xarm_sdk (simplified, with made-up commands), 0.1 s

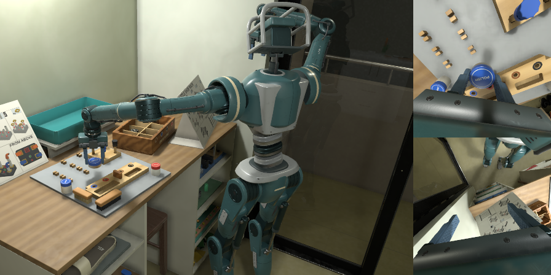R 329 -172 472, 0 1 -100, -34 94 0, 110. L 305 662 92, -1 0 -100, -29 -96 0, 52. Base. Camera -1042 1043 869, 74 -51 -43, -54 -84 7
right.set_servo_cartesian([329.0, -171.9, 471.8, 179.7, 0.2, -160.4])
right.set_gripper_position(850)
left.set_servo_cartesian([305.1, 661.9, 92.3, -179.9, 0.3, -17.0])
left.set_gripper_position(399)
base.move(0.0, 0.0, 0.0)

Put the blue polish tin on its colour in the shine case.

right.set_servo_cartesian([329.3, -171.9, 471.7, 179.7, 0.2, -160.4])
left.set_servo_cartesian([331.5, 619.1, 112.2, -179.9, 0.3, -17.5])
left.set_gripper_position(322)
